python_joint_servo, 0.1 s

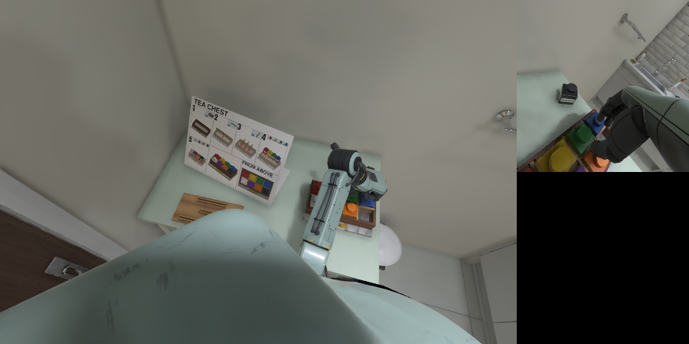R joints -38 15 97 -33 -91 56, 574 258 120, 2 0 -100, 91 -42 2, 39, tips 19 27 149, 31 85 150, 8 85 150, -13 48 79. Torso joints 786. Base. Head 62 57. Camera 63 62 893, 26 48 -84, 88 -47 0
arm.servo_j([-0.671, 0.258, 1.688, -0.584, -1.596, 0.984])
arm.gripper.move(0.039)
arm.move_thumb(0.019, 0.027, 0.149)
arm.move_index(0.031, 0.085, 0.150)
arm.move_middle(0.008, 0.085, 0.150)
arm.move_ring(-0.013, 0.048, 0.079)
torso.move(0.786)
base.move(0.000, 0.000, 0.000)
head.move(1.077, 0.993)

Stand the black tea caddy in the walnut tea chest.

arm.servo_j([-0.664, 0.379, 1.533, -0.606, -1.586, 1.039])
arm.gripper.move(0.040)
arm.move_thumb(0.019, 0.026, 0.149)
head.move(1.075, 0.993)
